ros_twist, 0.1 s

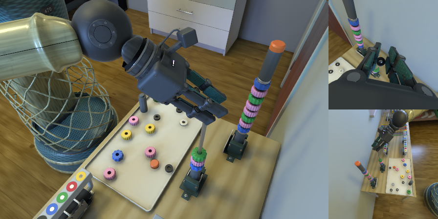R 928 -222 343, 71 30 -64, 40 -92 0, 23. Camera 995 -513 663, -33 57 -75, 87 49 -2

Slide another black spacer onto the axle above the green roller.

twist: {linear: {x: -0.001, y: 0.002, z: -0.180}, angular: {x: 0.00, y: 0.00, z: 0.00}}
gripper: {position: 0.015}
